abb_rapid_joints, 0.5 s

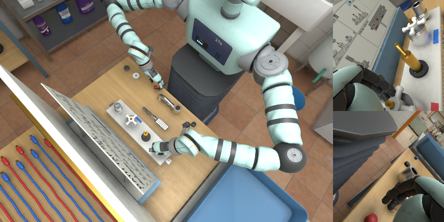R joints 45 64 -56 137 91 -63 -2, 299 -102 40, 0 1 -100, -5 100 1, 37, tips 12 15 104, 20 64 105, 5 64 105. L joints 78 68 -77 111 81 -49 43, 516 151 88, -3 -2 -100, -76 65 1, 21, tips 12 -20 104, 20 -52 106, 6 -55 105. Torso joints 203. Base. Camera 653 234 881, -32 -22 -92, -71 70 9
T_ROB_R: MoveAbsJ [44.7,64.4,-56.1,136.8,90.6,-63.3,-2.5], vmax, fine, tool0;
T_ROB_R: g_MoveTo 36.6;
T_ROB_R: Set_thumb [12.5,14.7,104.4];
T_ROB_R: Set_index [19.9,63.7,104.9];
T_ROB_R: Set_middle [5.3,64.0,105.0];
T_ROB_L: MoveAbsJ [78.3,67.7,-77.3,111.5,80.9,-49.3,43.1], vmax, fine, tool0;
T_ROB_L: g_MoveTo 20.7;
T_ROB_L: Set_thumb [12.2,-20.1,104.4];
T_ROB_L: Set_index [20.1,-52.3,105.9];
T_ROB_L: Set_middle [5.8,-54.6,105.1];
Set_torso [203.1];
Set_base [0.0,0.0,0.0];

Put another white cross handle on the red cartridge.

T_ROB_R: MoveAbsJ [42.2,62.8,-57.4,134.5,87.7,-62.0,-4.9], vmax, fine, tool0;
T_ROB_R: g_MoveTo 24.1;
T_ROB_R: Set_thumb [12.5,21.7,104.4];
T_ROB_R: Set_index [19.9,57.1,104.9];
T_ROB_R: Set_middle [5.3,55.7,105.0];
T_ROB_L: MoveAbsJ [78.3,67.8,-77.3,111.6,80.6,-49.5,43.9], vmax, fine, tool0;
T_ROB_L: g_MoveTo 24.2;
T_ROB_L: Set_thumb [12.3,-18.8,104.4];
T_ROB_L: Set_index [20.0,-54.8,106.0];
T_ROB_L: Set_middle [5.7,-56.8,105.3];
